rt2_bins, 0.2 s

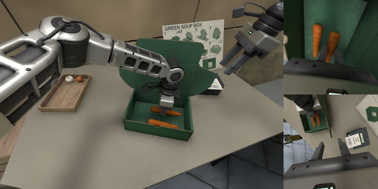R 523 -200 251, 1 31 -95, 100 -1 0, 45. L 455 -17 48, 0 1 -100, 100 0 0, 22. Base. Head 11 46. Camera 119 16 480, 68 13 -72, 19 -98 0

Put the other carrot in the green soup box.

0 128 128 128 128 128 128 150 128 128 111 128 128 128 212 128 128 128 128 128
